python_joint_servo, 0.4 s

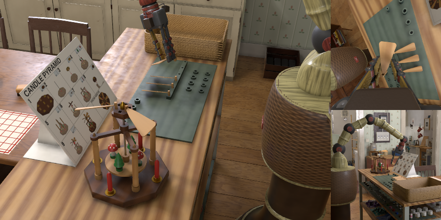R joints 8 29 26 70 6 77 -79, 606 -58 198, -36 15 -92, 86 -34 -39, 31. Torso joints 310. Base. Camera 308 1301 907, 17 -80 -57, -97 -22 2
arm.servo_j([0.148, 0.498, 0.458, 1.229, 0.099, 1.339, -1.378])
arm.gripper.move(0.031)
torso.move(0.310)
base.move(0.000, 0.000, 0.000)

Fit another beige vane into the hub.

arm.servo_j([-0.034, 0.460, 0.444, 1.247, 0.007, 1.392, -1.580])
arm.gripper.move(0.001)
